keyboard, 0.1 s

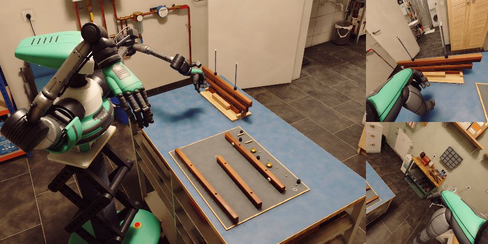R -151 502 753, 0 100 0, 70 0 -72, 96, tips 15 -12 123, 21 106 124, 4 106 125, -13 107 122, -28 104 102. L 54 899 1546, 24 96 -13, -51 1 -86, 36, tips 15 -22 124, 21 -72 125, 4 -75 125, -13 -73 122, -28 -75 109. Base. Camera 1096, -3 58 81, 100 5 0

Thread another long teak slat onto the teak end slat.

L> a1 f4 s23 e1 j1 x7
